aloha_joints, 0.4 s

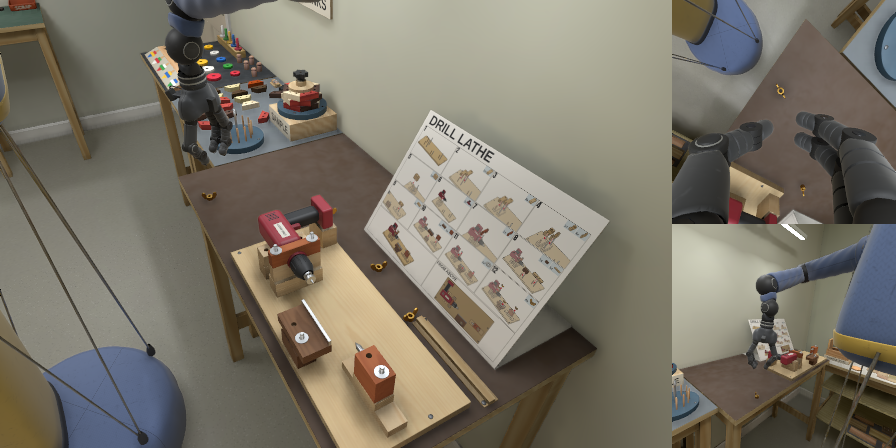R joints 86 29 -112 127 -71 -21 155, 525 -68 155, 6 3 -100, 86 51 7, 28, tips 0 -26 176, 15 25 178, -15 25 178. Torso joints 938. Base. Camera 244 -1098 749, 42 66 -63, 85 -53 0
[1.499, 0.503, -1.953, 2.215, -1.247, -0.363, 2.701, 0.18, 0.000, -0.026, 0.176, 0.015, 0.025, 0.178, -0.015, 0.025, 0.178, 0.938, 0.000, 0.000, 0.000]

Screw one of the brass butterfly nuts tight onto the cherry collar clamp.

[1.385, 0.472, -1.991, 2.108, -1.174, -0.464, 2.654, 0.11, 0.000, -0.020, 0.176, 0.015, 0.019, 0.178, -0.015, 0.019, 0.178, 0.939, 0.000, 0.000, 0.000]
